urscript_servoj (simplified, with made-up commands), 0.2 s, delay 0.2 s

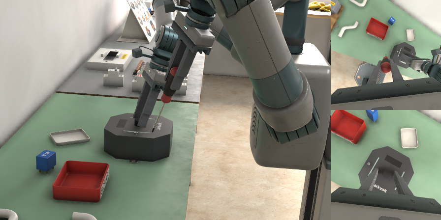R joints -61 146 74 139 -93 70 85, 461 -95 937, 29 11 -95, 35 -94 0, 58. L joints 153 36 -103 138 -54 67 126, 355 98 1124, 31 -15 -94, 49 -82 29, 28. Torso joints 588. Base. Camera 277 1380 1512, 7 -94 -34, -99 -9 5
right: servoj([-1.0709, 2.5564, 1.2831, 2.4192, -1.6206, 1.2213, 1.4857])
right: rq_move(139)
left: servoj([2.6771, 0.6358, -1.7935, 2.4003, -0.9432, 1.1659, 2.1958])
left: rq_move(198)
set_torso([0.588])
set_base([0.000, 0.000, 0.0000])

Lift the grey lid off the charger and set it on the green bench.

right: servoj([-1.0710, 2.5568, 1.2821, 2.4192, -1.6216, 1.2212, 1.4863])
left: servoj([2.6714, 0.6456, -1.7790, 2.4110, -0.9441, 1.1761, 2.2062])
left: rq_move(255)
set_base([0.000, 0.000, -0.0001])
